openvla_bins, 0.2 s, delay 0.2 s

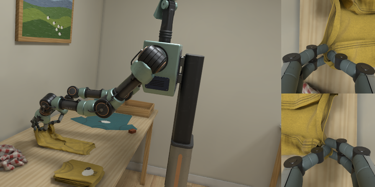R -554 177 1602, -60 79 -12, -79 -61 1, 0, tips 0 -3 142, 12 3 144, -12 5 145. L -577 197 1482, -47 66 59, 78 62 -7, 0, tips 0 7 143, 12 -8 145, -12 -8 145. Base. Camera 646, 12 -97 -19

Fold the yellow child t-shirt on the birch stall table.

127 129 128 128 128 128 0 128 128 128 128 128 128 128 128 128 127 129 128 127 128 128 0 128 128 128 128 128 128 128 128 128 128 128 128
